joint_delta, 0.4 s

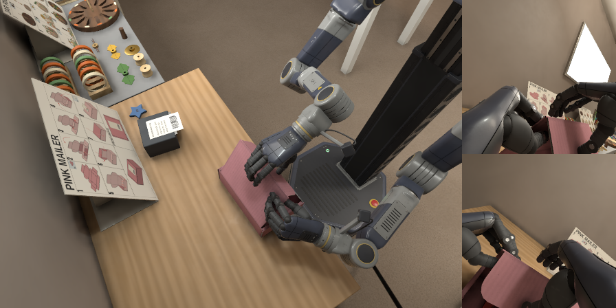R joints 0 34 -53 102 -18 -85 50, 525 23 178, 37 1 -93, 93 3 37, 69, tips 15 4 124, 21 88 125, 4 88 125, -12 88 122, -27 89 109. L joints 5 16 9 71 100 -69 -40, 543 77 168, 8 -98 -18, -84 3 -54, 1, tips 13 -30 124, 20 -47 124, 4 -46 124, -13 -47 121, -28 -49 109. Torso joints 598. Base. Camera 728 247 832, -21 -44 -87, -87 50 -5

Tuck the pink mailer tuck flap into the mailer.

R517450477503460536510484t500508501m500501500r500500500l500501500 L508500505464524427374499t497469487i499510496m502517488r502504499l500500500 B500500500
